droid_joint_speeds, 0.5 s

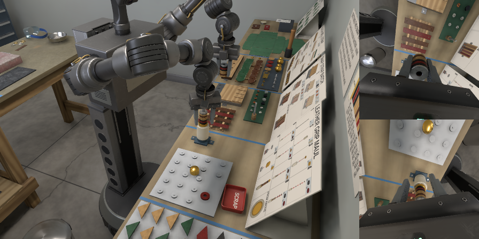R joints 118 7 -107 106 -69 23 59, 467 -51 155, 0 0 -100, -77 -64 0, 50. L joints 142 24 -122 121 -59 36 106, 431 182 252, 0 0 -100, 98 22 0, 33. Torso joints 701. Base. Camera 852 -794 787, -45 66 -60, 84 54 -3

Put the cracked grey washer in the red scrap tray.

[0.01, -0.05, 0.04, -0.03, -0.03, 0.03, 0.17, 0.55, 0.00, 0.00, 0.00, 0.00, 0.00, 0.00, 0.00, 1.00, 0.000, 0.000, 0.000, 0.000]
